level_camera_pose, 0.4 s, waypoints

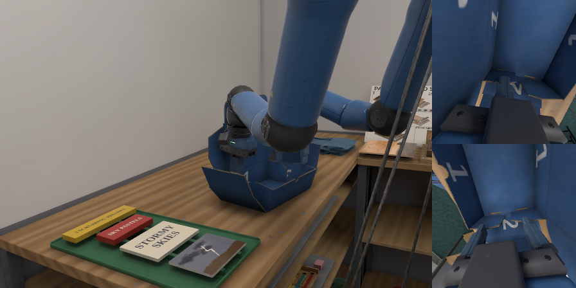R 234 302 1137, 1 100 0, -76 1 65, 80. L 47 315 994, -9 99 8, 76 12 -64, 0. Base. Camera 394, -1 21 98, 100 3 0
R558576534501600500424501565080 L512579498491599508576512436000 B500500500

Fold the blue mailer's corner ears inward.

R555581537500600500424500565080 L512580498492599507576511435000
